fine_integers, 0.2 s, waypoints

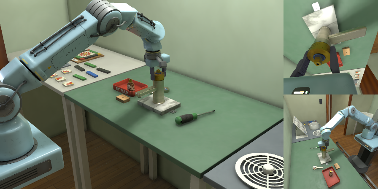R 714 42 147, 0 0 -100, -100 8 0, 52. Base. Camera -192 -950 680, 59 70 -42, 75 -66 -4
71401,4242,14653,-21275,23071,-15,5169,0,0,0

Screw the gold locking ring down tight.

72401,5968,14641,-9927,29802,19,4253,-1,-13,0
